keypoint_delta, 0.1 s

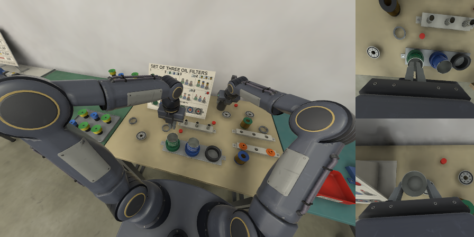R 290 513 564, 8 88 47, 99 0 -16, 57. L -25 469 342, 0 100 0, 97 0 -26, 5. Base. Camera 621, 0 77 64, 100 0 0

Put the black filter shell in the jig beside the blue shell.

R482498450510501496491501500 L500500500504500499496500502 B500500500
